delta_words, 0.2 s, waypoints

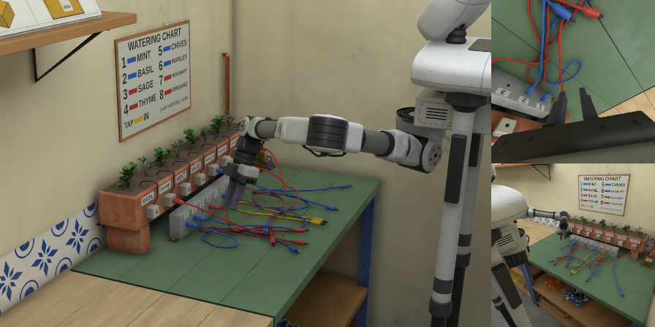R -35 801 1980, -28 94 -20, 55 -2 -83, 24. Base. Camera 928, 0 33 95, 100 -1 0

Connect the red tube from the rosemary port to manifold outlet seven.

R right 38 down 17 tipaway 1 ccw 20 tipright 1 B500500500
